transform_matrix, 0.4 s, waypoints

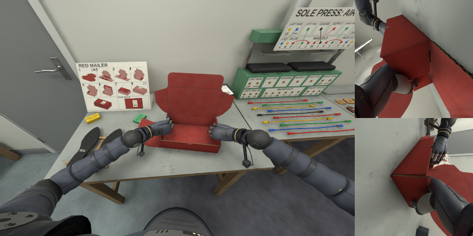R 528 -159 31, 69 -1 -72, 4 100 1, 6, tips 9 39 122, 22 59 125, 5 60 124, -12 60 121, -27 60 109. L 559 107 56, 94 -3 -35, 3 100 -1, 0, tips 15 -42 123, 21 -53 126, 5 -54 124, -13 -47 122, -28 -49 110. Base. Head 6 46. Camera 130 8 543, 69 7 -72, 10 -99 0
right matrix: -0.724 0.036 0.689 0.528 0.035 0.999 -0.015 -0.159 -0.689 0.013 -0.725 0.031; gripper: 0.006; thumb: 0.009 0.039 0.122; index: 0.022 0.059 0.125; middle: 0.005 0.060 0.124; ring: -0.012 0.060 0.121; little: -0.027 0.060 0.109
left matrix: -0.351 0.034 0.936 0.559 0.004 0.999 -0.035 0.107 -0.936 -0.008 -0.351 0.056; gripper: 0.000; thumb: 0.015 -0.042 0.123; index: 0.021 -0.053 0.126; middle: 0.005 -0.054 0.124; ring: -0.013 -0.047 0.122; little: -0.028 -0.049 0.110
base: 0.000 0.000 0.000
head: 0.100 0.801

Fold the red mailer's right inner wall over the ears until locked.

right matrix: -0.716 0.032 0.698 0.529 0.035 0.999 -0.009 -0.158 -0.697 0.018 -0.716 0.032; gripper: 0.000; thumb: 0.014 0.058 0.114; index: 0.020 0.049 0.121; middle: 0.005 0.055 0.122; ring: -0.012 0.057 0.120; little: -0.027 0.059 0.109
left matrix: -0.351 0.037 0.935 0.559 0.005 0.999 -0.038 0.107 -0.936 -0.009 -0.351 0.054; thumb: 0.018 -0.071 0.108; index: 0.019 -0.032 0.117; middle: 0.004 -0.046 0.120; ring: -0.013 -0.048 0.122
